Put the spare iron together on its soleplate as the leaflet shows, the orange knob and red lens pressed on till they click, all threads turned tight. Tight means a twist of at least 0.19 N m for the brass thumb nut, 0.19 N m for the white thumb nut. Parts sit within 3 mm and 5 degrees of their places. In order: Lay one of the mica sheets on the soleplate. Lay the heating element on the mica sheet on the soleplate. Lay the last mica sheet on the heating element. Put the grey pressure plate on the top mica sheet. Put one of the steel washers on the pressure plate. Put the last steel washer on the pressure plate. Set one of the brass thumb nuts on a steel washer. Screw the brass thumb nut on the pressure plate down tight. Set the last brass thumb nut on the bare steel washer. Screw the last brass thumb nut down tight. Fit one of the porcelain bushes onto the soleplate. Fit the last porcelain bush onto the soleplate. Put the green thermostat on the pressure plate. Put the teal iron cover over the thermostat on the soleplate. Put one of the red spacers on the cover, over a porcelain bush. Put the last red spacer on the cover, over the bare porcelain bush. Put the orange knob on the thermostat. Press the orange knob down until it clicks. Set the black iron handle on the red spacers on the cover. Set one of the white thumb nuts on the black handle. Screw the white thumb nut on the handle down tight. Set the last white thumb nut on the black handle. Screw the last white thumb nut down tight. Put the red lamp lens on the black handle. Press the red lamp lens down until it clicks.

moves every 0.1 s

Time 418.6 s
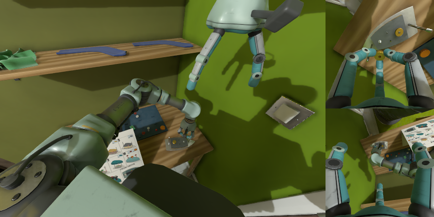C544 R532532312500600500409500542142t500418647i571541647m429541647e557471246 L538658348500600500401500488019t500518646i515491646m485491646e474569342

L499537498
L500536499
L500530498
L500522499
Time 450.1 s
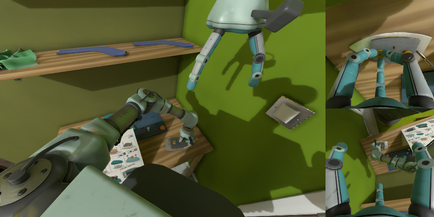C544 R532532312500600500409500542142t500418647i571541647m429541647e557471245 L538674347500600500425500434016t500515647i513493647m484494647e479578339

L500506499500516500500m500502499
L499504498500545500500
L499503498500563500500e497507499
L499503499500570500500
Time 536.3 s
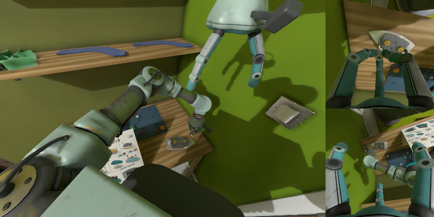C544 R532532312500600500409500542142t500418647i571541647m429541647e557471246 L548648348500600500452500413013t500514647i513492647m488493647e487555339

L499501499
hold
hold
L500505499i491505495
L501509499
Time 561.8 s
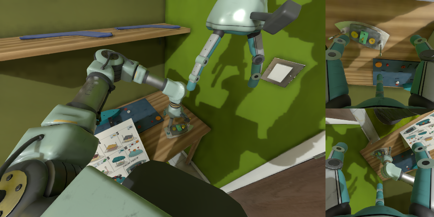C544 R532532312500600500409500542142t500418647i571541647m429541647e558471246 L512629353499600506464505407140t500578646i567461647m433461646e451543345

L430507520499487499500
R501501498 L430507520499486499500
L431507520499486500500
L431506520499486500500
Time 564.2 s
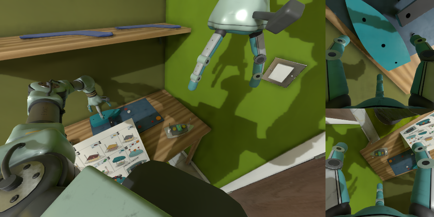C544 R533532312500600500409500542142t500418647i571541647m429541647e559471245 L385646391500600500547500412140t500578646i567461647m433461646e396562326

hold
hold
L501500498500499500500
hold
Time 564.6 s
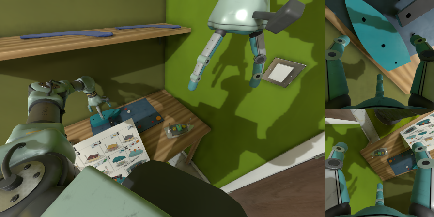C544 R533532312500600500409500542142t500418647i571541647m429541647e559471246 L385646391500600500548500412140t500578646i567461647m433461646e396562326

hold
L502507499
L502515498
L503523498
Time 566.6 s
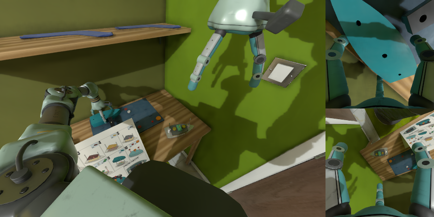C544 R533532312500600500409500542142t500418647i571541647m429541647e559471246 L385657392500600500548500412139t500578646i567461647m433461646e401570328

Lt500487500i490506500m511506500
Lt500489500i491505500m510506500
Lt500493500i497502499m499500500
Lt500502501i498502500m504504501
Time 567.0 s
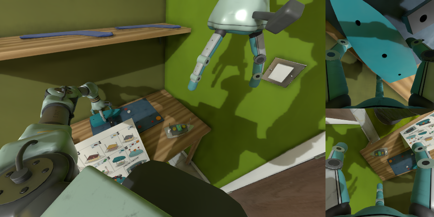C544 R533532312500600500409500542142t500418647i571541647m429541647e559471246 L385657392500600500548500412121t500568646i558465647m440464646e401570328

Lt500495502i488508502m515510502
Lt500487503i479514502m525516501
Lt500481502i479513501m525515500
L501499497t500477501i481514498m521517498
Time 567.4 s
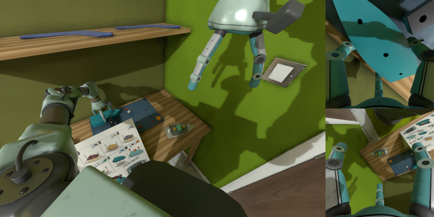C544 R533532312500600500409500542142t500418647i571541647m429541647e559471246 L385657392500600500548500412108t500570647i549469648m453468648e401570329

L501498497t500474500i485515498m513517498
L501495498t500478500i487516498m511518498
L501490498t500482501i494515499m506517499
L501484498t500487502i500512500m500514500
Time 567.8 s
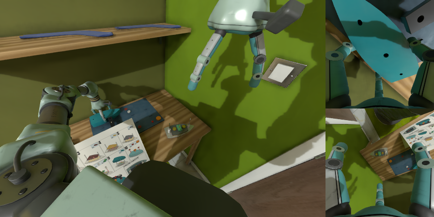C544 R533532312500600500409500542142t500418647i571541647m429541647e559471245 L386655391500600500548500412108t500571646i548469648m452468647e400569328

L500479497t500489502i504509500m498510500
L501476497t500491502i505505500m497506500
L501477498t500492502i505503500m496504500
L501482498t500493501i505502499m496503499
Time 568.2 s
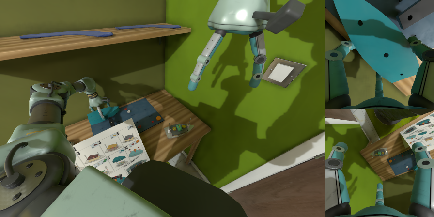C544 R533532312500600500409500542142t500418647i571541647m429541647e559471245 L385647391500600500548500412112t500572646i552468648m450468647e397564326

L501489498t500494501i504502499m496502499
Lt500493501i502503499m498503499
Li500505500m499505500
Lt500491502i499506501m500506501
Lt500492502
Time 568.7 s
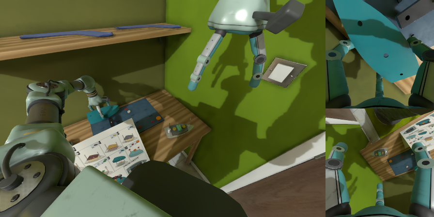C544 R533532312500600500409500542142t500418647i571541647m429541647e559471245 L386646391500600500548500412114t500571646i553468647m447468647e396562325

L501494498t500490501i498508500m501507500
L501483498t500484502i494511500m506511500
L504469499t500478501i487516499m513516499
L509457498500501500500t500481502m512516500
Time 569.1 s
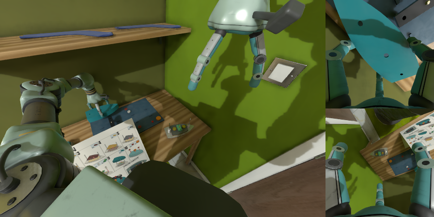C544 R533532312500600500409500542142t500418647i571541647m429541647e559471245 L386639391500600500548500412112t500571646i552469647m448469647e394560324

L523457498500502500500t500483502i492514500m508514500
L543469498500503500500t500486502i497511500m503511500
L562484499500504500500t500489501i499507500m501508500
L571494500500505500500t500491501i500505500m500505500
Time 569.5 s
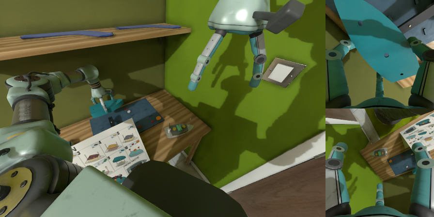C544 R533532312500600500409500542142t500418647i571541647m429541647e559471246 L401629392500600500545501410113t500572646i553469647m448469647e392554323

L573498500500505500500t500492501i501503500m499503500e518493514
L573499499501505499500t500493501i502502500m499502500e522491518
L573499499501505499500t500494501i502501500m499502500
L573499498500505499500t500493502i501503500m500504500
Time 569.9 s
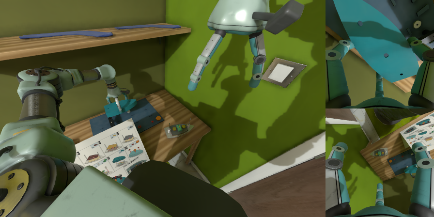C544 R533532312500600500409500542142t500418647i571541647m429541647e559471245 L426629392500600501539501408115t500571646i554468647m447468647e398551328

L573499499500505500500t500488502i498507500m501507500
L573499499500505500500t500485502i494509500m504509500
L573499499500505499500t500484502i493511501m506511501
L572499499500505499500t500487502
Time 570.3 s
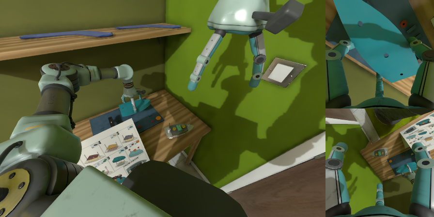C544 R533532312500600500409500542142t500418647i571541647m429541647e558471245 L451629392500600501533501406113t500571646i553469647m448469647e410550335

L572499499501505499500t500488502i496510501m503510501
L572498499501506500500i497509500m503509500
L573498499501506500500t500486502i495511500m504510500e556496518
L573498499500505500500t500485502i494512500m506511500
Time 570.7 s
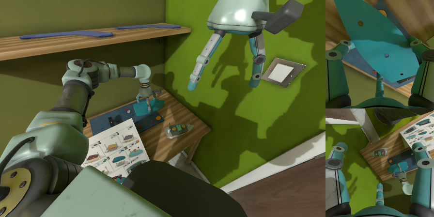C544 R533532312500600500409500542142t500418647i571541647m429541647e558471245 L476629393500600502527502404113t500571646i553470647m447469647e427550342

L573499499500505499500i495511500m505511500
L572499500501505499500m504511500
L569499499501505499500t500486502i495510500m504510500
L564499499501504500500
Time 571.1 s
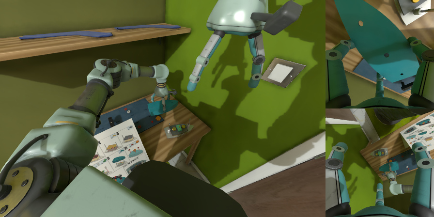C544 R533532312500600500409500542142t500418647i571541647m429541647e558471245 L501629393501600502521502402113t500571646i553470647m447470647e447550346

L553499498501504500500i496509500m503509500
L540499498
L524499498
L511500499500501500500t500487502
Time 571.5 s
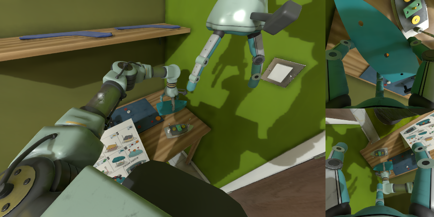C544 R532532312500600500409500542142t500418647i571541647m429541647e557471245 L514629393501600503519502402113t500571646i553470647m447470647e461553346

L503499499
hold
hold
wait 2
L505500488
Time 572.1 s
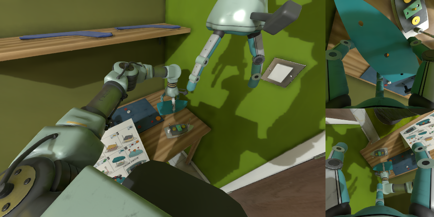C544 R532532312500600500409500542142t500418647i571541647m429541647e558471245 L514629393501600502518502402113t500572646i553470647m447470647e463553345

L510500478501500500500
L515500467
L517500463e502485499
L519500460e506487499
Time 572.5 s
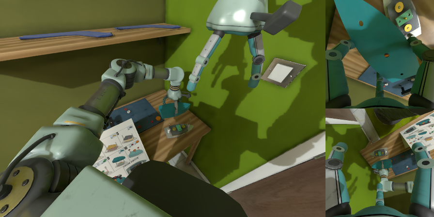C544 R532532312500600500409500542142t500418647i571541647m429541647e558471245 L518629384501600503518503402113t500572646i553470647m447470647e461550345

L520500460501500500500
L520501460
L518503462
L513513471
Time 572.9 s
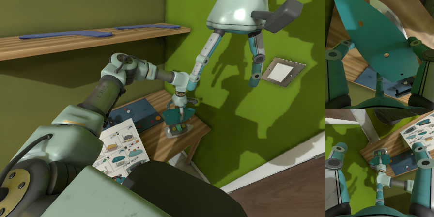C544 R532532312500600500409500542142t500418647i571541647m429541647e558471246 L525629371501600504518504402113t500572646i553470647m447470647e463545345

L508523481
L503528491
L501525496
L500518499
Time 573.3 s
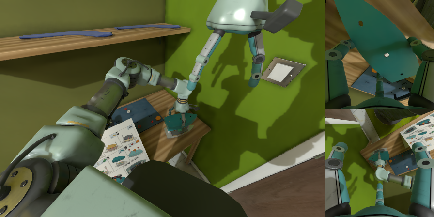C544 R532532312500600500409500542142t500418647i571541647m429541647e558471246 L527637367501600504518504402113t500572646i553470647m447470647e465550345

L500512499
hold
hold
hold
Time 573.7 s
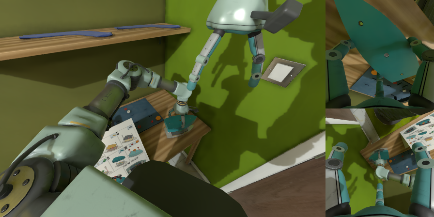C544 R532532312500600500409500542142t500418647i571541647m429541647e558471246 L527640367501600504518504402113t500572646i553470647m447470647e466552345

hold
hold
hold
L499501499
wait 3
L500503498
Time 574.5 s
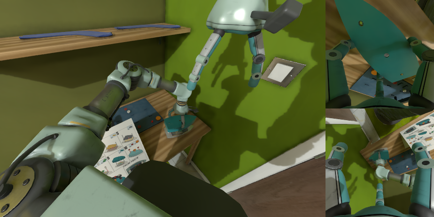C544 R532532312500600500409500542142t500418647i571541647m429541647e558471246 L527640367501600504518504402113t500572646i553470647m447470647e465552345

L500507497
L500510497
L501510498501500500500
Li497508500m503508500
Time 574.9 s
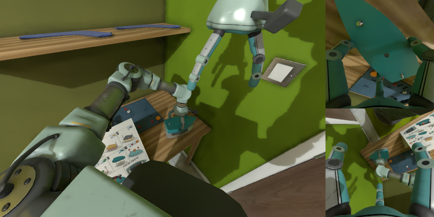C544 R532532312500600500409500542142t500418647i571541647m429541647e558471246 L527643367501600504518504402113t500572646i553470647m447470647e466554345

L500503499
hold
hold
hold
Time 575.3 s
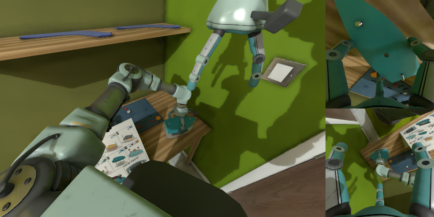C544 R532532312500600500409500542142t500418647i571541647m429541647e558471246 L527644367501600505518505402113t500572646i553470647m447469647e466554345

L501508499
L501517499
L501526498
L500529498
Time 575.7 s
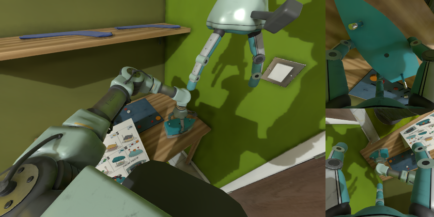C544 R532532312500600500409500542142t500418647i571541647m429541647e558471246 L527650367501600505518505402113t500571646i553470647m447469647e467558345

L500525498
L500519498
L500511498
hold
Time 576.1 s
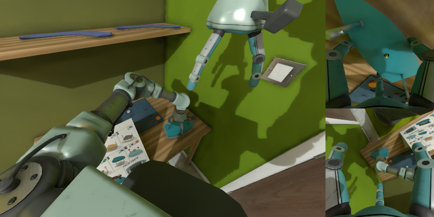C544 R532532312500600500409500542142t500418647i571541647m429541647e558471245 L527656367501600505518505402113t500571646i553470647m447469647e468563344

L500501499
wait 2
Lt500490501i497505500m503505500
Lt500497501i499502500m501502500
Lt500501500i501500500m499500500
Lt500502500i502499500m498499500
Lt500503500i503499500m497499500
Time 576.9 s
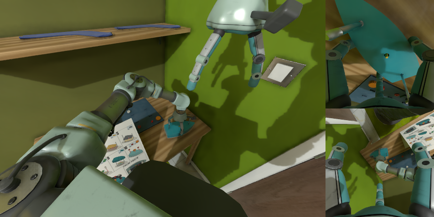C544 R532532312500600500409500542142t500418647i571541647m429541647e558471246 L527656367501600505518504402116t500574646i554469647m446468647e468563344

Lt500504500i504498500m496498500
L500501499t500507500i511494500m489494500
Lt500502501
Lt500499500
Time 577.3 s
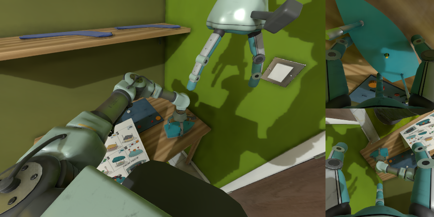C544 R532532312500600500409500542142t500418647i571541647m429541647e558471246 L527656367501600505518505402135t500580646i564463647m437463647e468564344

Lt500497500
L500499498t500498500
L500494498
L500486499
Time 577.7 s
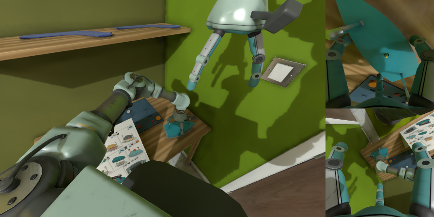C544 R532532312500600500409500542142t500418647i571541647m429541647e558471246 L527655367501600505518505402136t500577646i566462647m435462647e468563344

L500474499
L500463499
L500457498
L500457499e496467500
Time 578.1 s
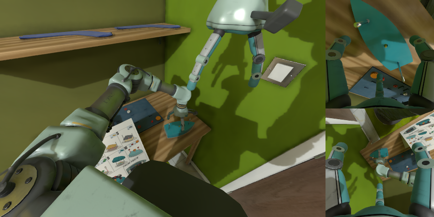C544 R532532312500600500409500542142t500418647i571541647m429541647e558471246 L527643367501600505518505402136t500577646i566462647m435462647e466556345

L500464499
L500474499
L500486499
hold
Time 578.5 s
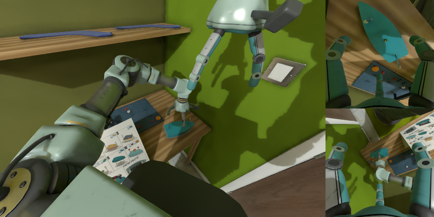C544 R532532312500600500409500542142t500418647i571541647m429541647e558471246 L527634367501600505518505402136t500577646i566462647m435462647e465547345

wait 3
Lm499500499
Lt500501501i502499500m498499500
Lt500503500i504498500m496498500
Lt500505500i504497500m495498500
Li503498500m497498500
L500500498
hold
hold
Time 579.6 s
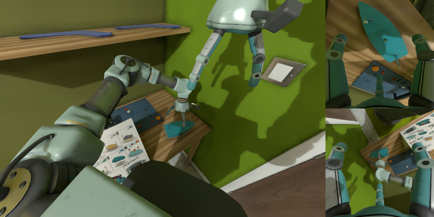C544 R532532312500600500409500542142t500418647i571541647m429541647e558471246 L527634367501600505518505402142t500582647i571459647m429459647e465547345

hold
L500491499t500491500i493504500m507505500
L500480499t500488500i490506500m510506500
L500470499t500489500i491505500m509506500
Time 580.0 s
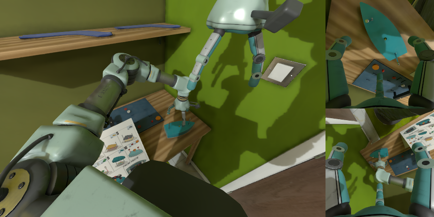C544 R532532312500600500409500542142t500418647i571541647m429541647e558471245 L527630367501600505518505402128t500572647i562464647m438464647e464545345

L498468498t500492499i492505499m509505499
L489473498t500494500i491505500m509505500
L479480499t500495500i491505500m510505500
L469495500499499501500t500494500i491506500m510506500
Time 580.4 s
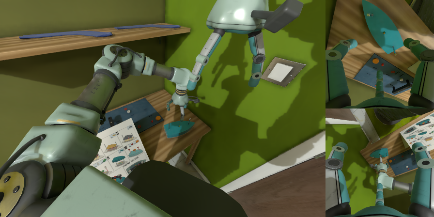C544 R532532312500600500409500542142t500418647i571541647m429541647e557471246 L523621367501600505518505402107t500564647i552470647m449470647e460539345

L464507500t500493500i491505500m510506500
L461516500t500492500i491505500m510506500
L460518500499499500500t500492500i490505500m510506498
L460518499t500492500i490506496m510506494
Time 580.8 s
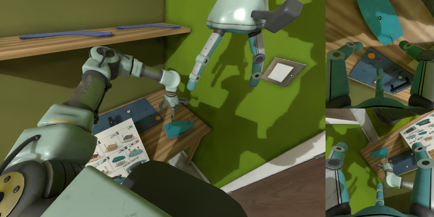C544 R532532312500600500409500542142t500418647i571541647m429541647e558471246 L509625367501600504519504402082t500554647i541476647m461477646e448540345

L461517499499499500500t500492500i490506492m510506490
L461517498t500492500i490506488m511506488
L461518499499499500500t500489494i490506489m510506491
L461518499t500488491i490506494m508505496
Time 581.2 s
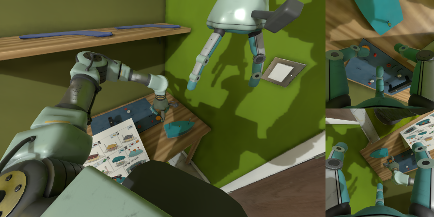C544 R532532312500600500409500542142t500418647i571541647m429541647e558471246 L496631367501600503520502402053t500542644i527484634m474485633e436544344

L461518500499499501500t500488488i497502497m502501499
L461518499t500488491i496502499m503501500
L461518499499499501500t500491495m502501500
L461518499t500494498
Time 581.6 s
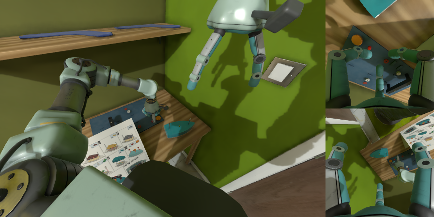C544 R533532312500600500409500542142t500418647i571541647m429541647e558471246 L482637367500600502521501402037t500528633i523487633m478487633e425548342

L461517500499499500500t500501502i493504496m507505496
L461517499t500507502i499501500m500501500
L461517499500499500500t500501500m499499501
L461518499500499500500t500495498
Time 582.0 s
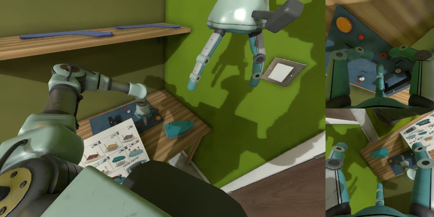C544 R533532312500600500409500542142t500418647i571541647m429541647e558471246 L468643368500600501522501402036t500530634i521488632m479488632e415552338

L462518500t500494498
L468521500499499500500
L475524499
L485526499
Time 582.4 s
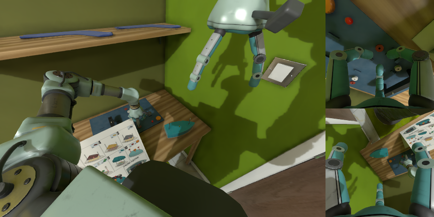C544 R533532312500600500409500542142t500418647i571541647m429541647e558471246 L458651368501600500523499403034t500525633i521488632m479487633e408556334

L493524499
L499516499
L501508499
hold
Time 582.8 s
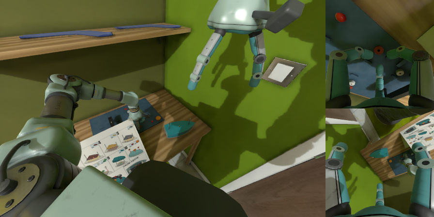C544 R533532312500600500409500542142t500418647i571541647m429541647e558471246 L456656368500600500523500403034t500525633i521488632m479487633e408559334

hold
hold
L502510499501499501500e509501505
L503519500
L503524500
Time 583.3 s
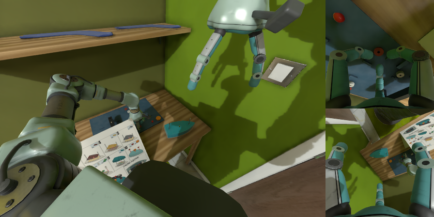C544 R533532312500600500409500542142t500418647i571541647m429541647e558471246 L457659368500600500524500403034t500525633i521488632m479487633e410560335

L501521500
L500514499
hold
hold
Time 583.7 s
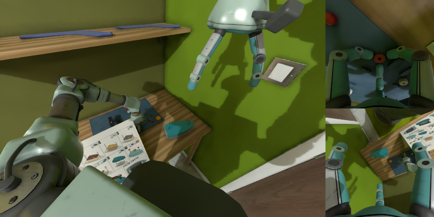C544 R533532312500600500409500542142t500418647i571541647m429541647e558471246 L457664368500600500524500403034t500525632i521488632m479488633e412563336

hold
Lm499500500
Lt500496500i497502500m503502500
Li496502500m504503500
Lt500496500i496502500
